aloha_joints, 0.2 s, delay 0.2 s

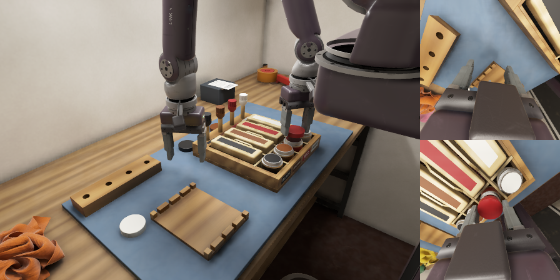R joints -25 47 33 122 0 -22 60, 255 -98 910, 1 0 -100, -59 -81 -1, 54. L joints -2 47 35 89 3 9 -61, 413 178 901, -1 -1 -100, -86 -51 1, 71. Torso joints 871. Base. Camera -7 579 1276, 56 -66 -50, -77 -64 -2
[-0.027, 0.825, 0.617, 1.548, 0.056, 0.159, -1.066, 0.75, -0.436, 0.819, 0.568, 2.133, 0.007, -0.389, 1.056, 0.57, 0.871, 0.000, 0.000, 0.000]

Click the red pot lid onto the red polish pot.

[0.253, 0.878, 0.605, 1.516, -0.013, 0.142, -1.369, 0.75, -0.440, 0.847, 0.531, 2.152, -0.003, -0.401, 1.069, 0.47, 0.871, 0.000, 0.000, 0.000]
